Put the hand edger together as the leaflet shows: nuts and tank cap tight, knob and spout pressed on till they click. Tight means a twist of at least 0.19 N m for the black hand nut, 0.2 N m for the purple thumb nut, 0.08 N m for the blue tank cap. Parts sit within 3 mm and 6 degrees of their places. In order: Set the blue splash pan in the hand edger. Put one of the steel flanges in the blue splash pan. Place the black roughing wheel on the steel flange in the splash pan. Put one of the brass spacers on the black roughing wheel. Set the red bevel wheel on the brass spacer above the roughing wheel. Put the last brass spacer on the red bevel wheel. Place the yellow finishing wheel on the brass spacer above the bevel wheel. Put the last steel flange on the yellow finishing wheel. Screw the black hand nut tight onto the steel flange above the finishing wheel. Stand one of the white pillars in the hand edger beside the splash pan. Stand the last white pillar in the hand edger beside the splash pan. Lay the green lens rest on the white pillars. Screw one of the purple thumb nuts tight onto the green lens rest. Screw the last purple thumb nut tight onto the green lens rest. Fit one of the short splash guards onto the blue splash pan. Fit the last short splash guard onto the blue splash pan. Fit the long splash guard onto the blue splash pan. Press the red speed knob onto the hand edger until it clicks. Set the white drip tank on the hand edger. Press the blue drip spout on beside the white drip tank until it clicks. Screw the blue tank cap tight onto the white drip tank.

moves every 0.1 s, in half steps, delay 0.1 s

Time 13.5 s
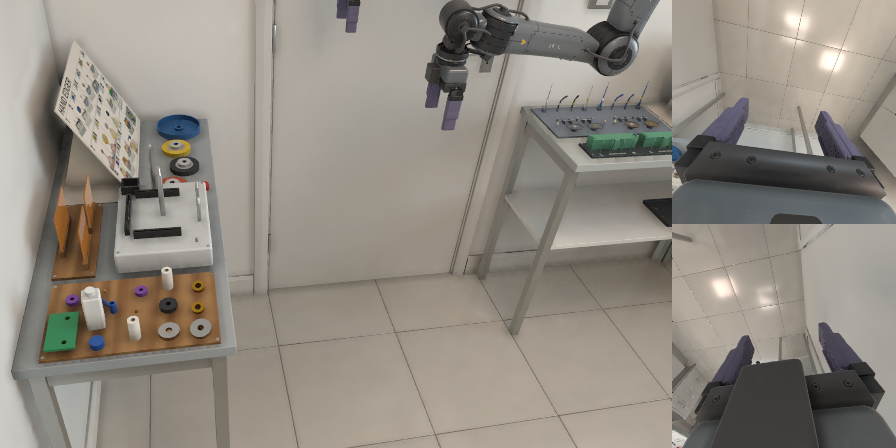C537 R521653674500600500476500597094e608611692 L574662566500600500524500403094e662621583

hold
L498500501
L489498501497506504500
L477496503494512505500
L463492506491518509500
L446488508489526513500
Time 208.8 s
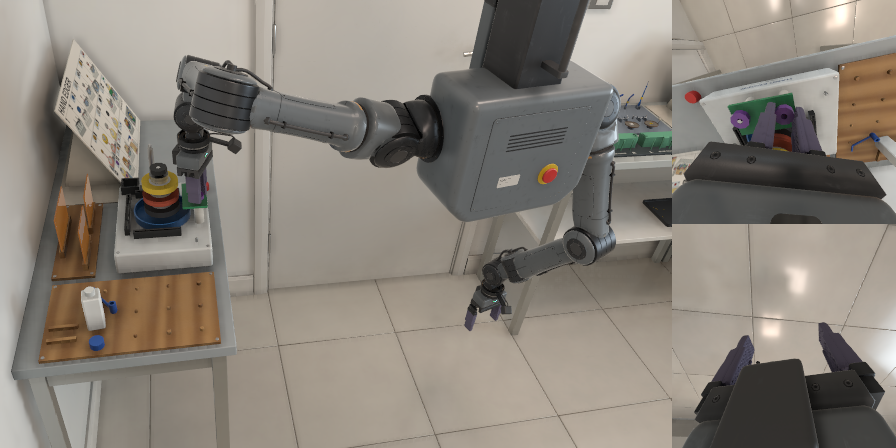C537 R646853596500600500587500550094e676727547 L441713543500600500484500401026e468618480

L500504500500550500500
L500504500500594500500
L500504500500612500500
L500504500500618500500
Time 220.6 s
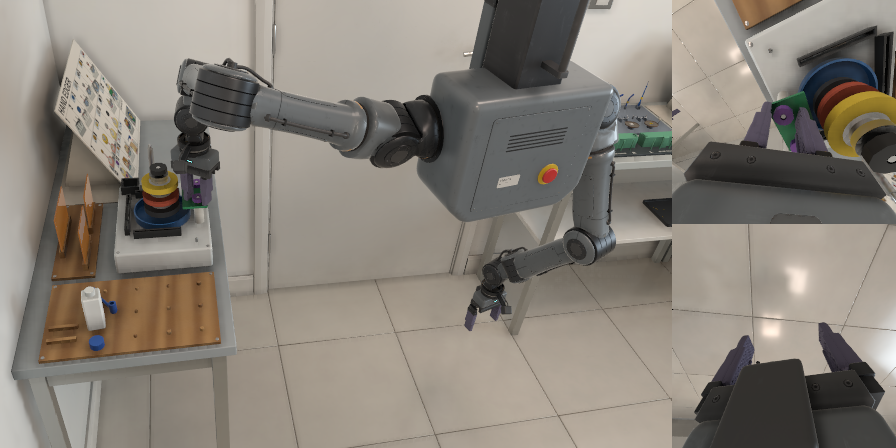C537 R646852596500600500587500550094e676727547 L441714543500600500402500522035e469617480

L500500500497384499500e496506502
L500500500498410501465e502486508
L500500500500458500500
hold
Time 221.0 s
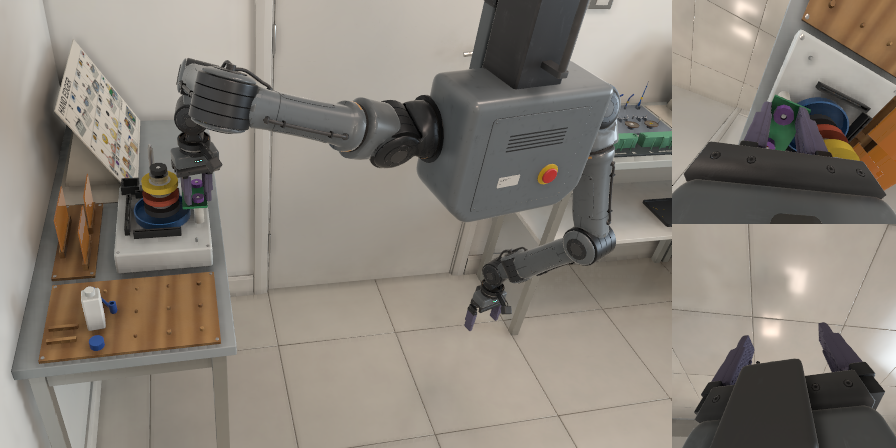C537 R646852596500600500587500550094e676727547 L441714543500600499413500451035e468618480

L500500500500498500500
hold
hold
L500500500500528500500
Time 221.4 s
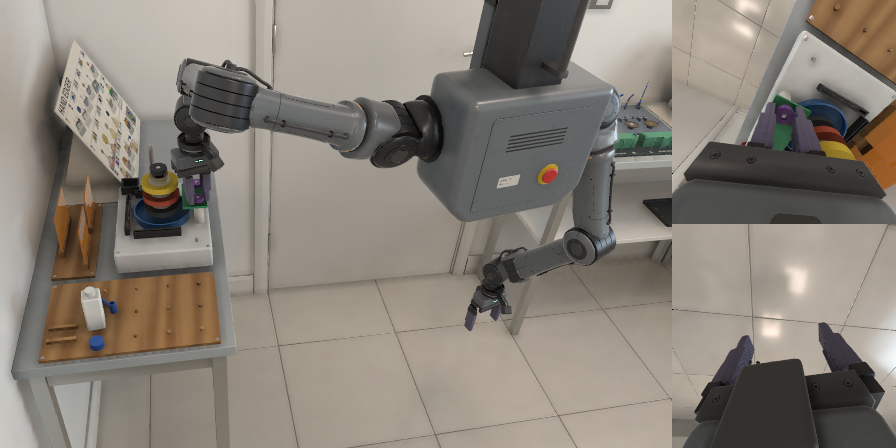C537 R646852596500600500587500550094e676727547 L441714543500600500414500449026e468617480

L500500500500576500500
L499500498500606500500
L499500498500614500500e507472510
L499500498500616500500
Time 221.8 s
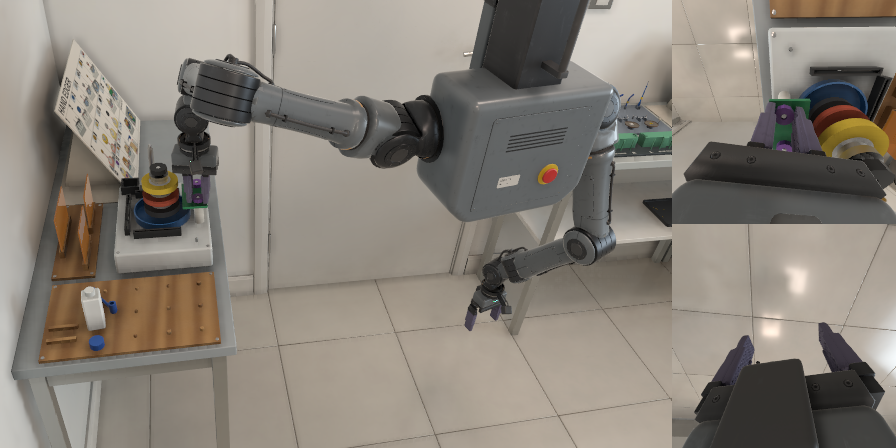C537 R646852596500600500587500550094e676727547 L441714543500600500400500507026e469615481

L499500498500616500500
L499500498500616500500
L499500498500618500500
L497500499500618500500e510468519
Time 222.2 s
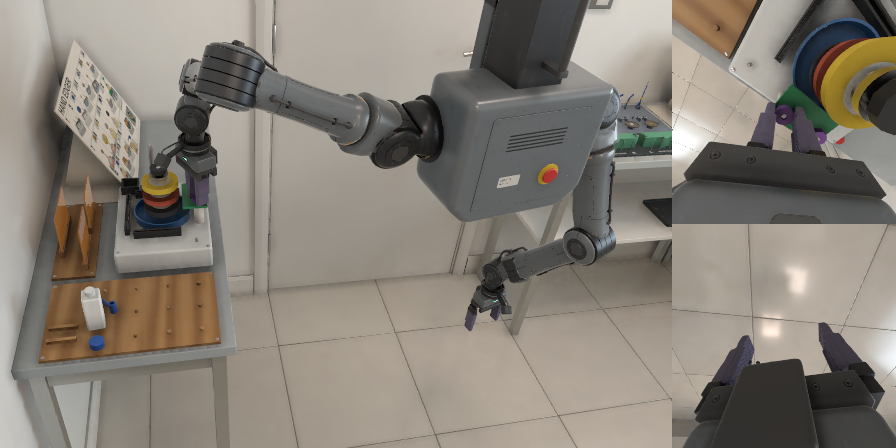C537 R646853596500600500587500550094e676727547 L442714543500600500444500583026e470609484

L497500499500616500500
L497500499500616500500
L497500499500616500500
L498500501500616500500
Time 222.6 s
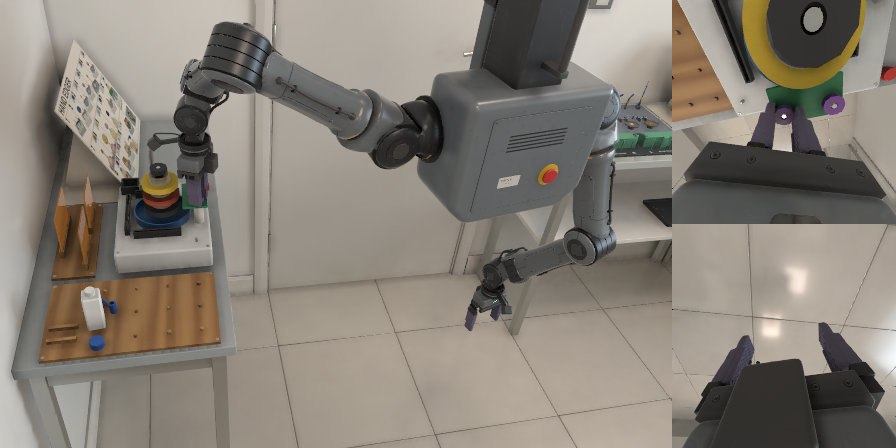C537 R646852596500600500587500550094e676727547 L442714543500600500530500595026e472603488

L498500501500616500500
L498500501502616499500e510470528
L498500501502616499500
L498500501500618500500
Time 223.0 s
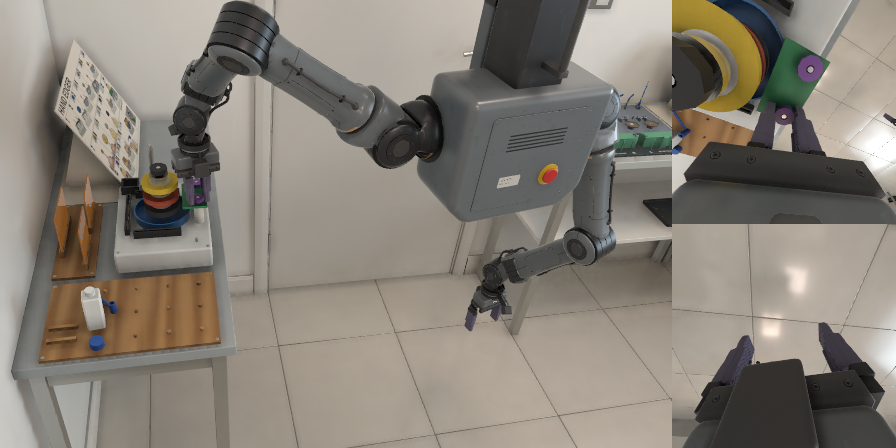C537 R646852596500600500587500550094e676727547 L442714543500600500593500537026e474597494

L498500501500618500500
L498500501502616499500
L500500500502616499500e506492511
L501500502500616500500
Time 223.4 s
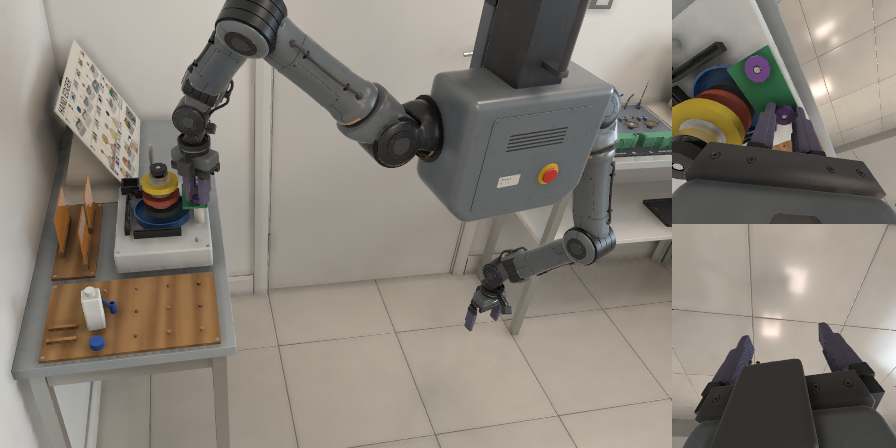C537 R646853596500600500587500550094e675727548 L441714543500600500587500450026e477592500

L501500502500616500500
L500500500500590500500
L500500500500542500500
L500500500500510500500
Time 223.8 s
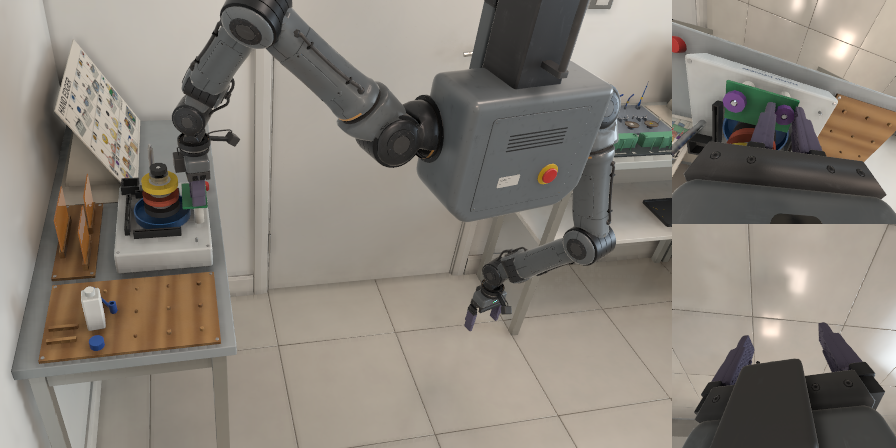C537 R646852596500600500587500550094e676727547 L441714543500600500531500405026e479589505

hold
hold
L500500500500500500510
hold
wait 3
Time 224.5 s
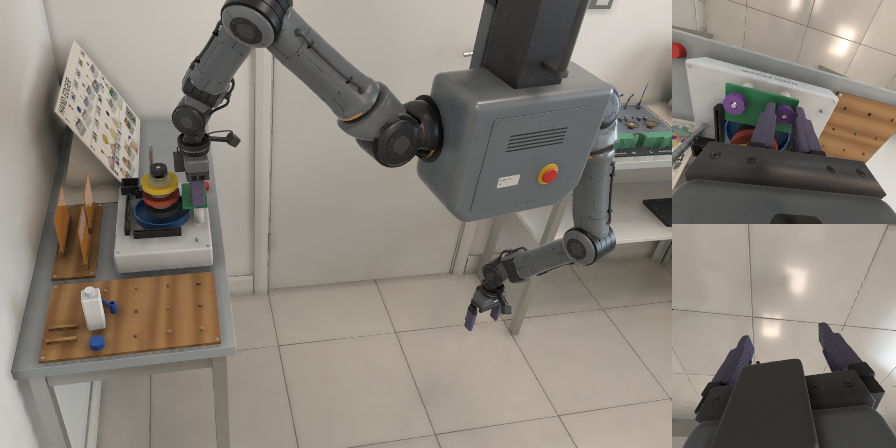C537 R646852596500600500587500550094e676727547 L441714543500600500529500404029e479589505

hold
L500500500500474500500
L500500500500426500500
L500500500500394500500
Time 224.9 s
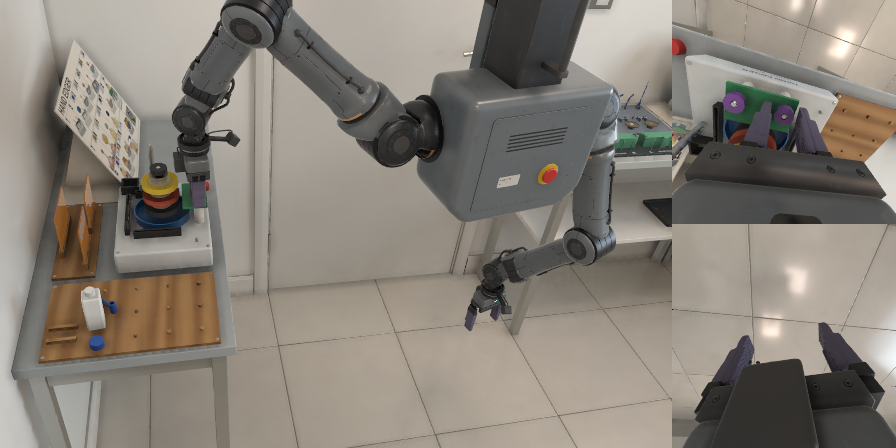C537 R646852596500600500587500550094e676727547 L441714543500600500537500407036e478589504

L500500500500384500500
L501500502500384500500
L501500502500384500500
L500500500498384501500
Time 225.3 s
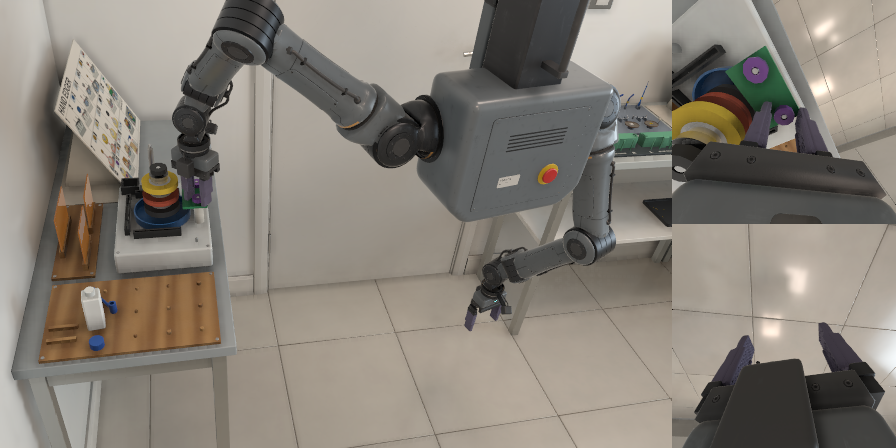C537 R646853596500600500587500550094e676727547 L441714543500600500594500467036e476594497

L499500498498384501500
L500500500500384500500
L501500502500384500500
L500500500500384500500
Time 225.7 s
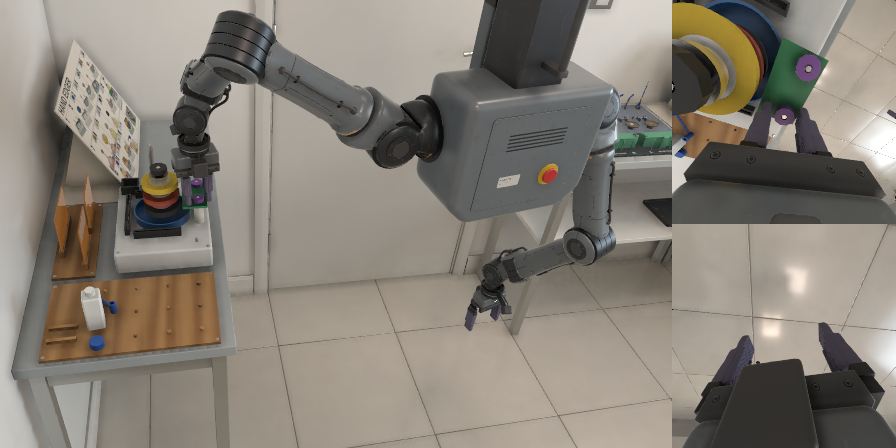C537 R646852596500600500587500550094e676727547 L441714543500600500585500553036e473601490

L500500500498384501500e492522484
L500500500498384501500
L500500500500382500500
L500502500500382500500
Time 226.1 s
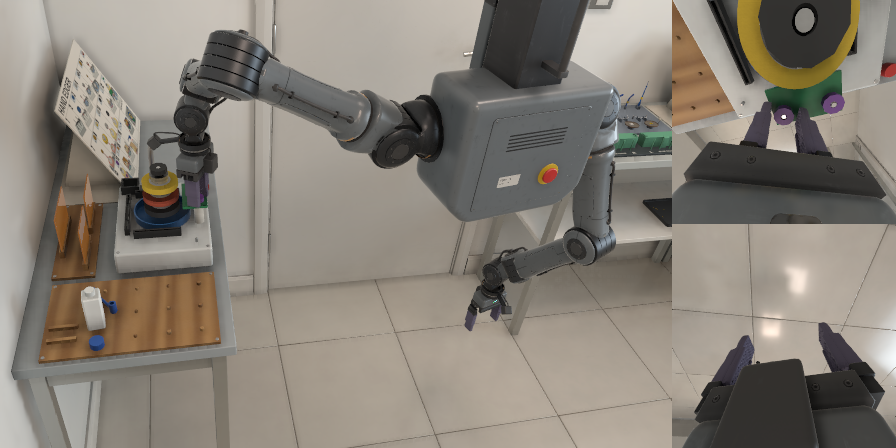C537 R646852596500600500587500550094e676727547 L441714543500600500511500599036e471606486

L499500498500384500500
L500500500500384500500
L500500500499384498500
L500500500497384499500
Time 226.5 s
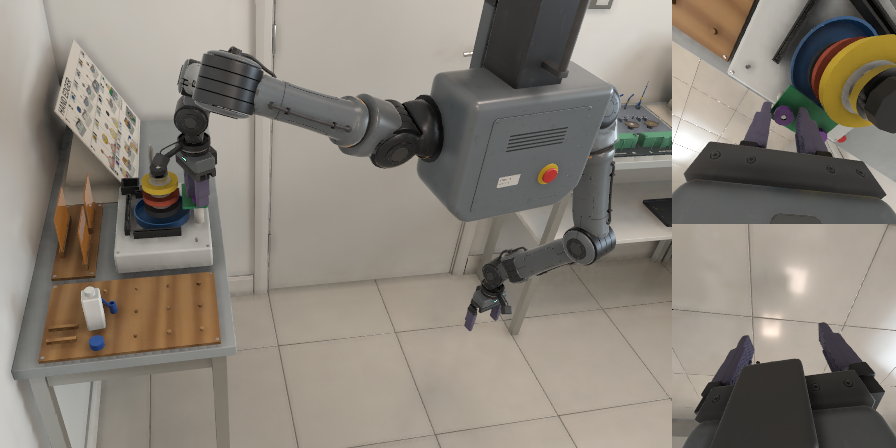C537 R646852596500600500587500550094e676727547 L441714543500600500429500570036e470613482

L500500500498384501500
L500500500500384500500e497514495
L502502499500384500500
L500500500500410500464
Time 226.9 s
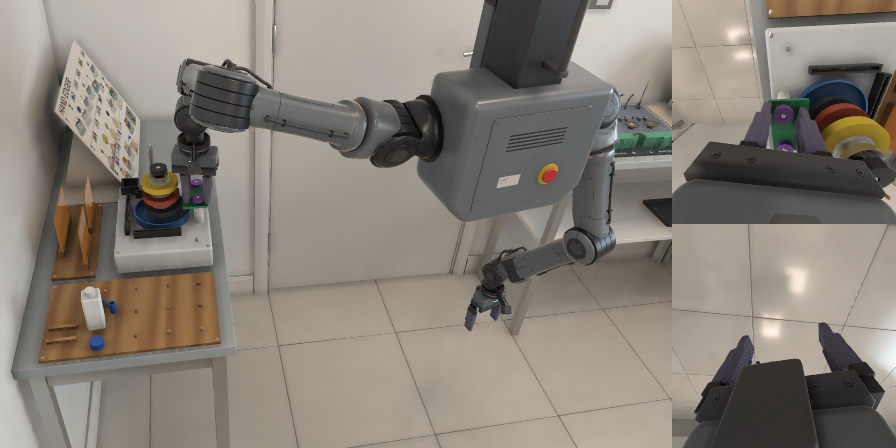C537 R646853596500600500587500550094e676727547 L441714543500600500403500477036e468618480

L501500502500458500500
hold
L500500500
hold
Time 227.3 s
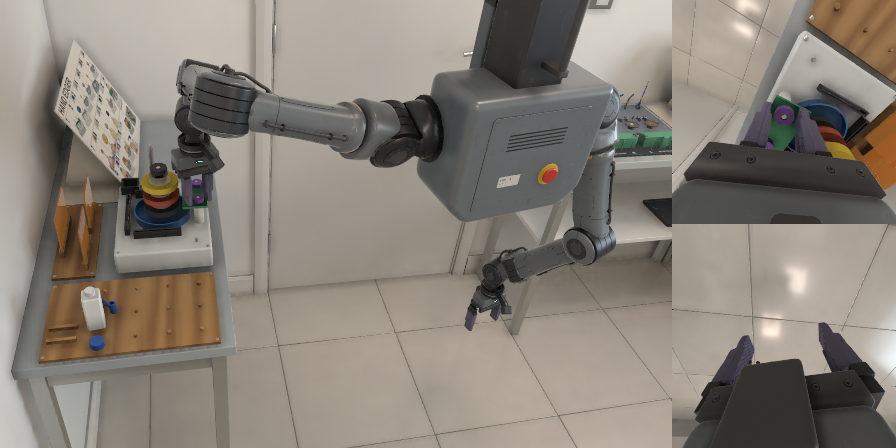C537 R646852596500600500587500550094e676727547 L441714543500600500414500450036e468619480

hold
hold
hold
L500500500500528500500
L500500500500574500500
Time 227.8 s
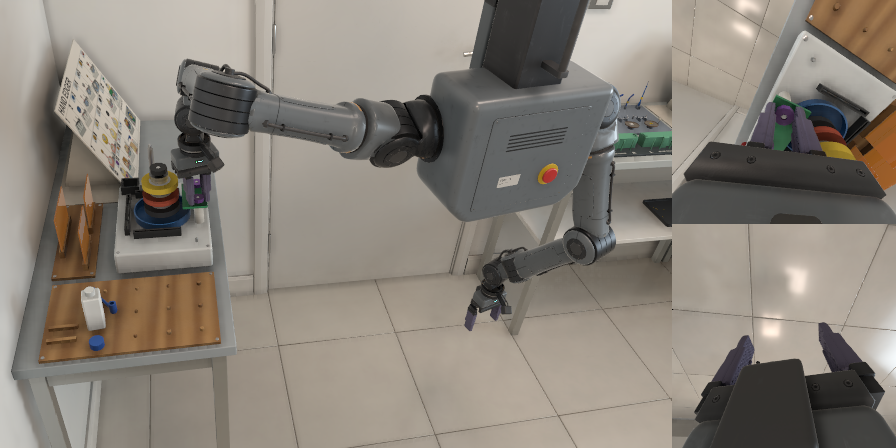C537 R646853596500600500587500550094e676727547 L441714543500600500414500450026e468619480

L500500500500606500500
L500500500500616500500
L500500500500616500500
L500500500500616500500
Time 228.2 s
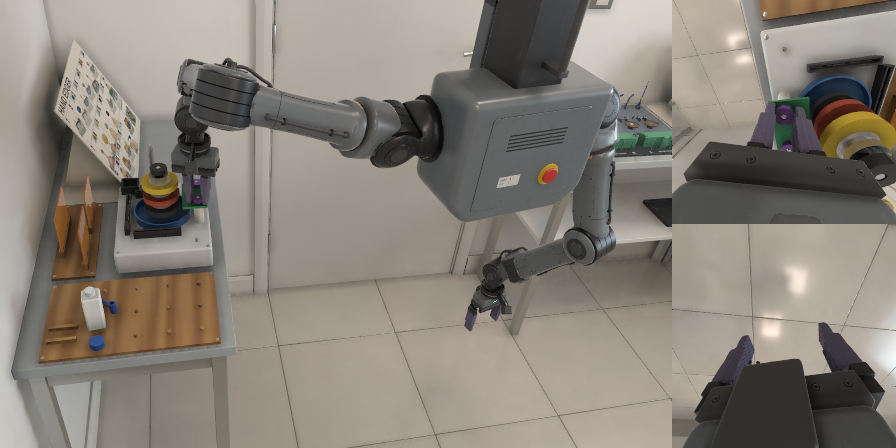C537 R646853596500600500587500550094e676727547 L441714543500600500402500519026e469616481

L500500500500616500500e507472514
L500500500500616500500
L500500500500616500500
L500500500499616498500
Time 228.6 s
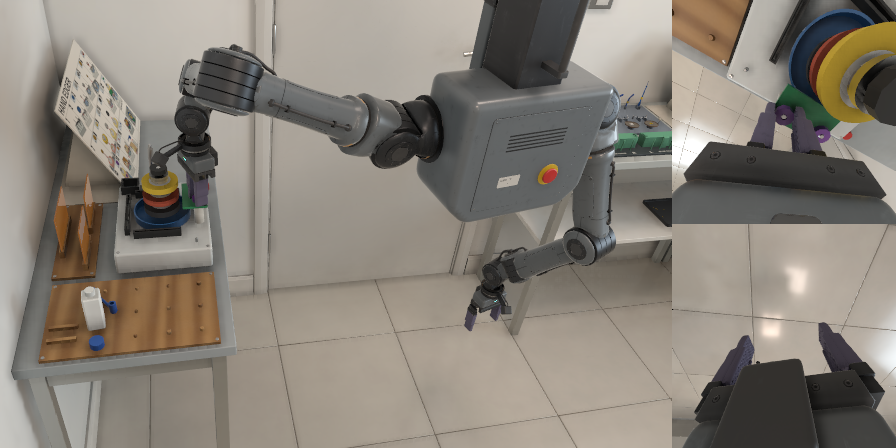C537 R646853596500600500587500550094e676727547 L441714543500600500453500588026e470610484

L500500500499618498500
L500500500500618500500
L500500500502616499500e511468521
L500500500502616499500
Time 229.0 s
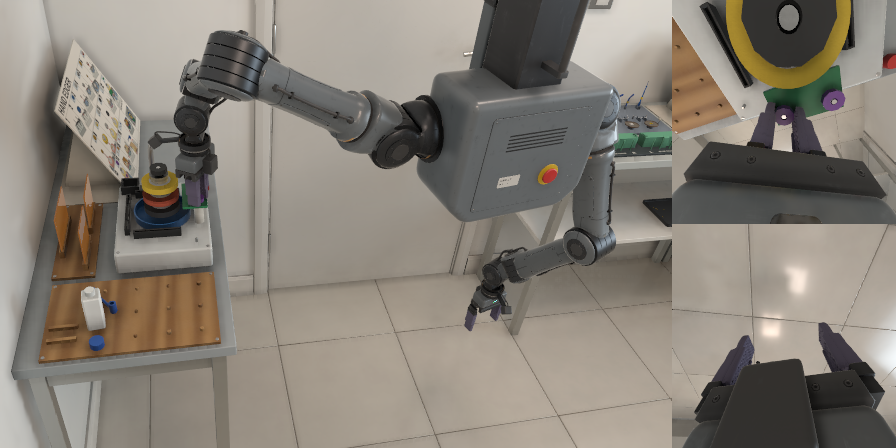C537 R646853596500600500587500550094e676727547 L442714543500600499540500592026e471605487

L500500500500616500500
L500500500500616500500
L500500500502616499500
L500500500502616499500
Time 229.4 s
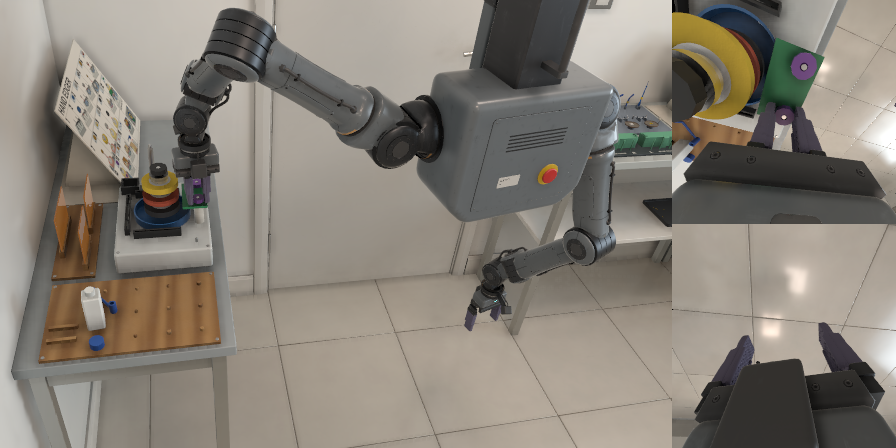C537 R646853596500600500587500550094e676727547 L441714543500600500597500526026e474598493

L500500500500616500500
L500500500500616500500
L500500500500616500500e513474538
L500500500500618500500
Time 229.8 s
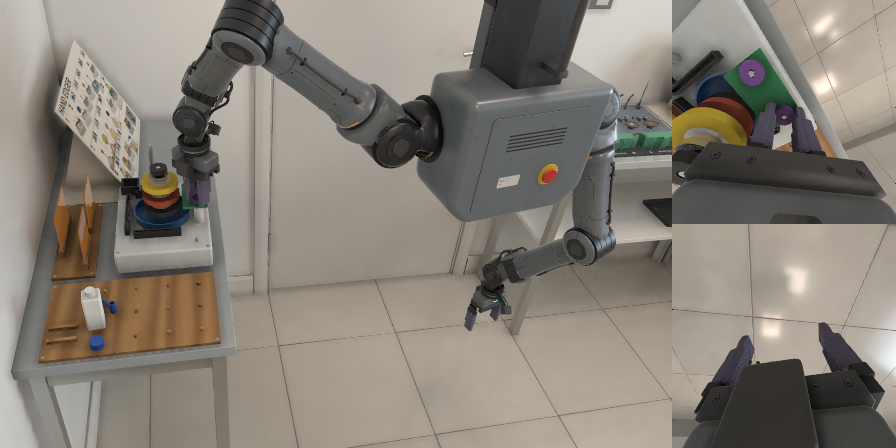C537 R646853596500600500587500550094e676727547 L441715543500600500581500441026e476593498

L500500500500590500500
L500500500500542500500
hold
hold
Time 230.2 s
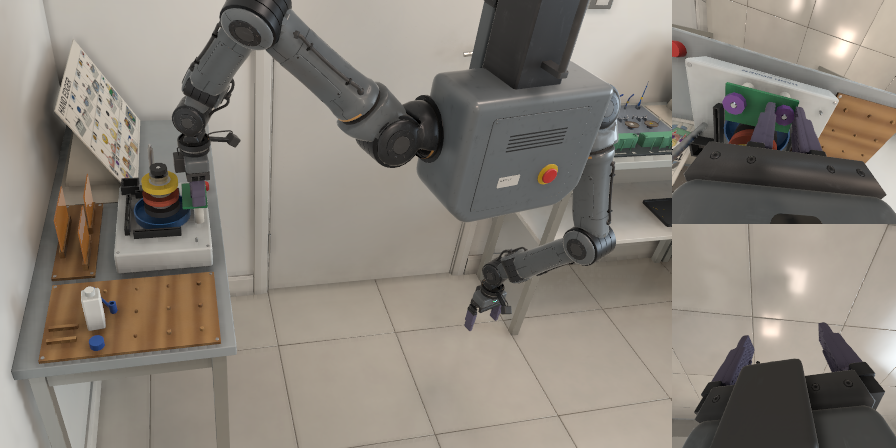C537 R646853596500600500587500550094e676727547 L441715543500600500530500404026e478589504

L500500500500500500510
L500500500500500500509
hold
hold
hold
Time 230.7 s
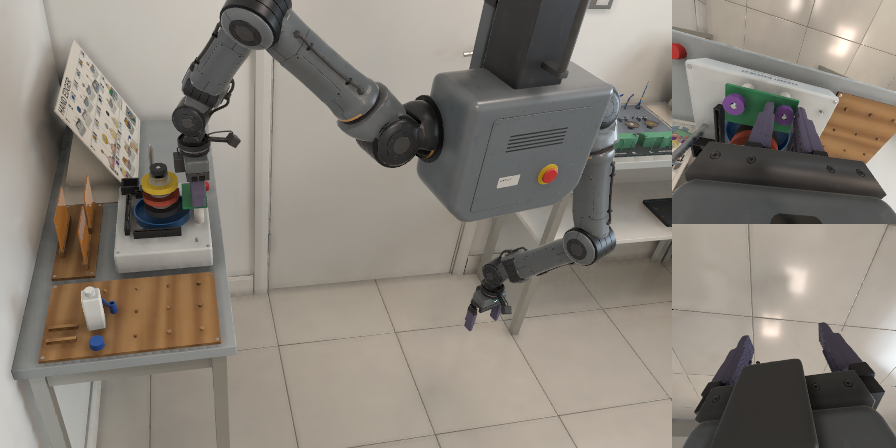C537 R646852596500600500587500550094e676727547 L441715543500600500529500404036e478589504

hold
L500500500500492500500
L500500500500450500500
L500500500500406500500
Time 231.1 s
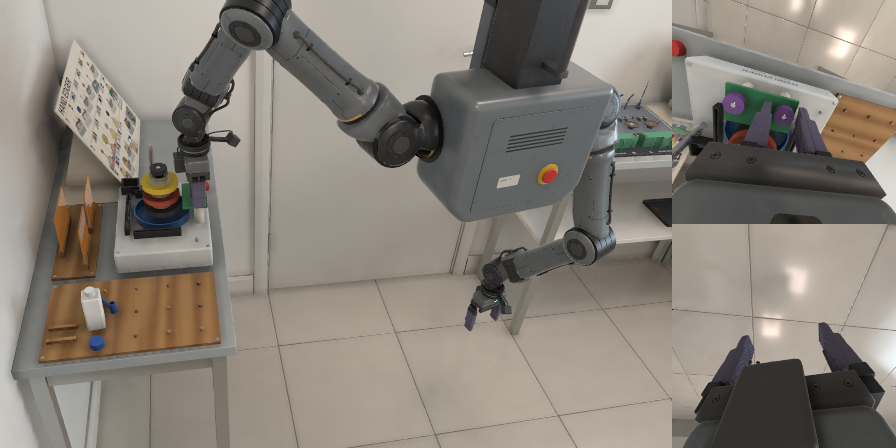C537 R646852596500600500587500550094e676727547 L441715543500600500537500407035e478589504

L500500500500388500500
L500500500500384500500
L500500500498382501500
L500500500498384501500
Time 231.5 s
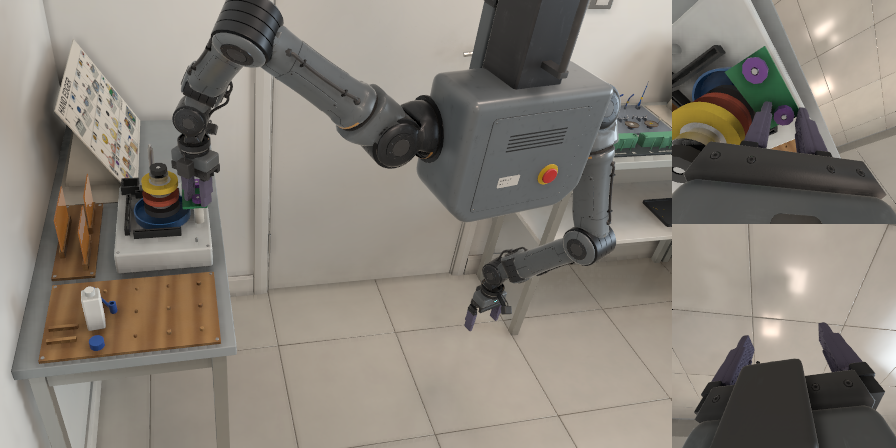C537 R646852596500600500587500550094e676727547 L441715543500600500594500467035e476594497

L498500501500384500500
L500500500500384500500
L500500500500384500500e491522482
L500500500500384500500
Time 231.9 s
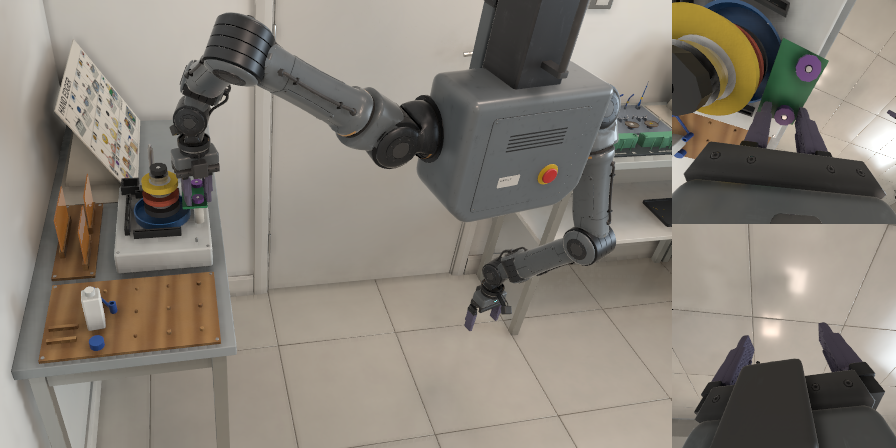C537 R646853596500600500587500550094e676727547 L441715543500600500585500553035e473600491

L500500500500384500500
L500500500498384501500
L500500500497384499500
L500500500500384500500
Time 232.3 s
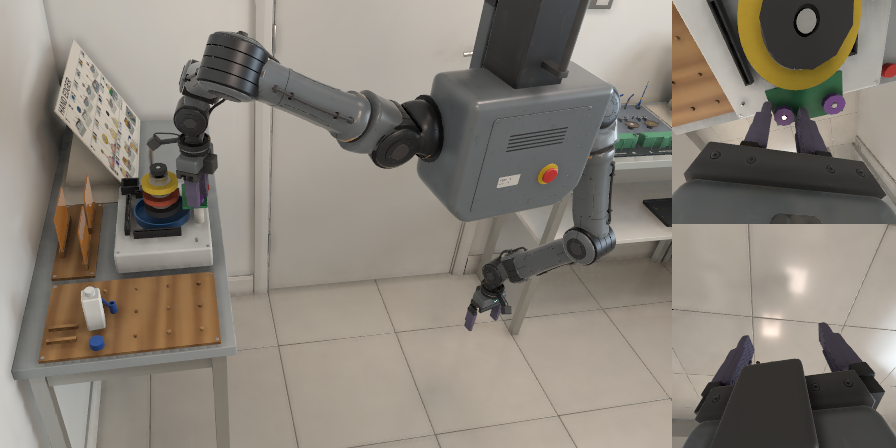C537 R646853596500600500587500550094e675727548 L441714543500600500512500599035e471606486

L500500500500384500500
L500502500500384500500
L500500500498384501500
L501500502500384500500
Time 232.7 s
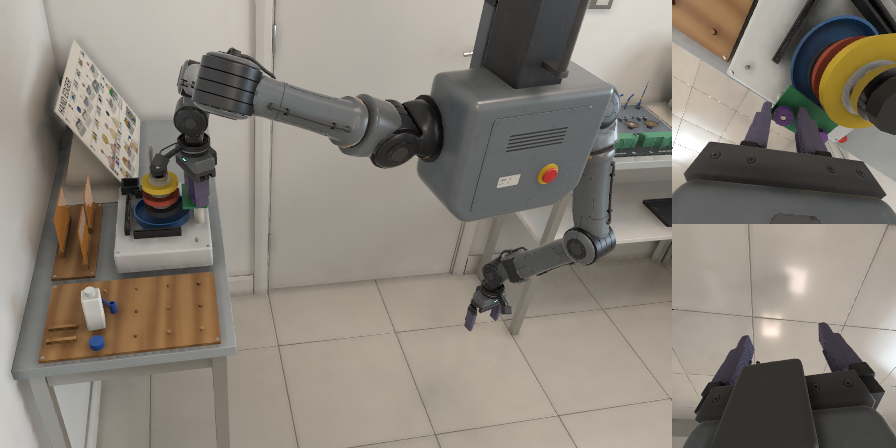C537 R646853596500600500587500550094e675727547 L441715543500600500429500571035e469612482

L501500502500384500500
L499500498499384498500e495516496
L500500500499384498500
L500500500498384501500
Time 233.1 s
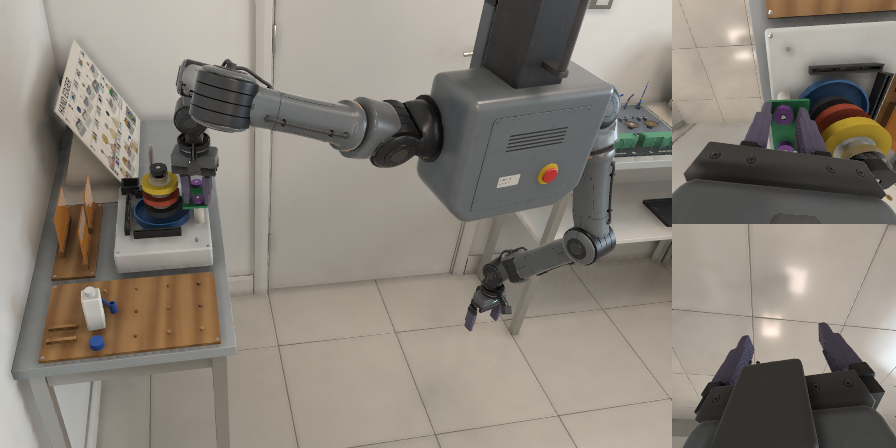C537 R646852596500600500587500550094e675727547 L441714543501600500401501489035e468617480

L500500500498384501500e499506498
L500502500500384500500e503494501
L500500500500384500500
L500500500500392500465
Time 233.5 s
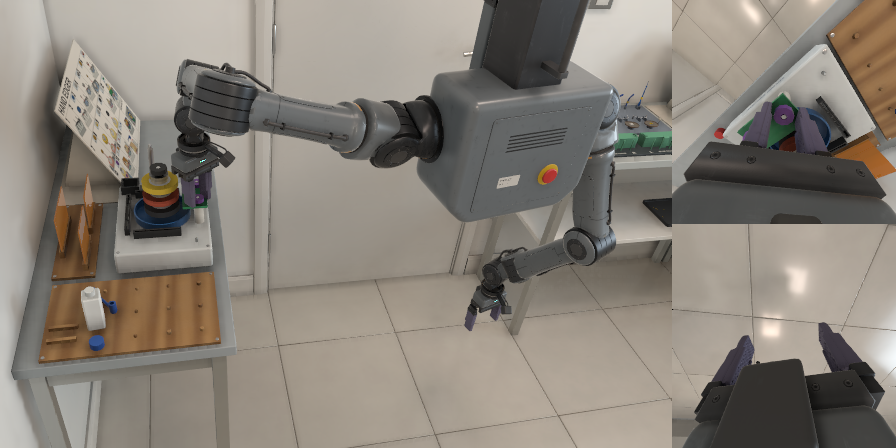C537 R646853596500600500587500550094e676727547 L441715543500600500446500416035e468619480

L500500500500434500500
L500500500500478500500
hold
hold
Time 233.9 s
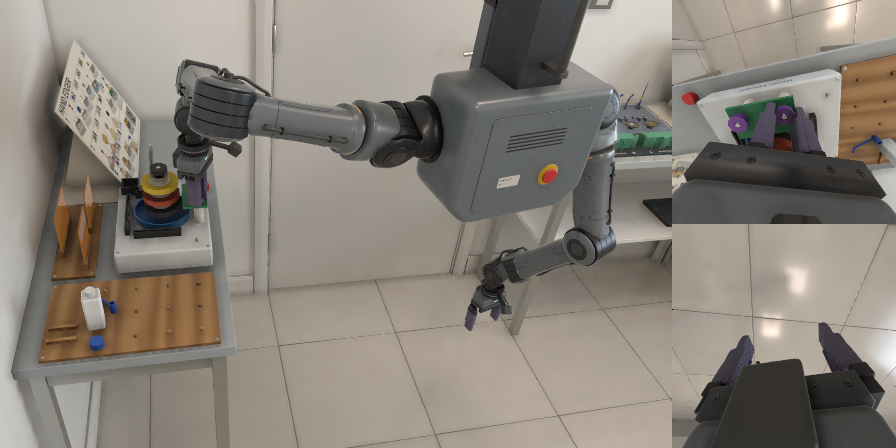C537 R646852596500600500587500550094e676727547 L441715543500600500485500401025e468621479

hold
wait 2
L500500500500548500500
L500500500500598500500
L500500500500614500500
